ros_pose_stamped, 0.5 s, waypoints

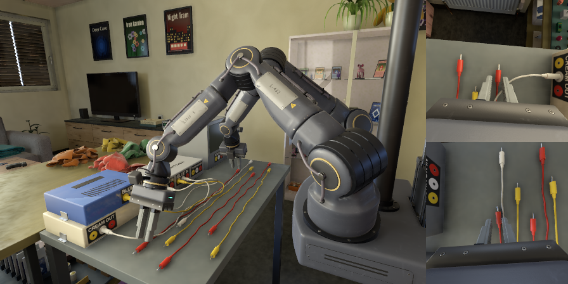R 497 -267 796, 3 -41 -91, -100 -7 0, 21. L 499 326 795, 0 41 -91, 100 -1 0, 21. Base. Camera 66 745 1180, 46 -85 -24, -88 -47 -2
right_pose: {position: {x: 0.4967, y: -0.2674, z: 0.7956}, orientation: {x: 0.716, y: -0.666, z: 0.154, w: 0.141}}
right_gripper: {position: 0.0205}
left_pose: {position: {x: 0.4986, y: 0.3256, z: 0.7951}, orientation: {x: -0.695, y: -0.688, z: -0.148, w: 0.149}}
left_gripper: {position: 0.0205}
base: {forward: 0.0000, left: 0.0000, turn_left: 0.000}

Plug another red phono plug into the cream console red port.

right_pose: {position: {x: 0.4971, y: -0.2745, z: 0.7759}, orientation: {x: 0.717, y: -0.665, z: 0.155, w: 0.140}}
left_pose: {position: {x: 0.4979, y: 0.3343, z: 0.7757}, orientation: {x: -0.698, y: -0.684, z: -0.149, w: 0.147}}
base: {forward: -0.0005, left: 0.0000, turn_left: 0.000}
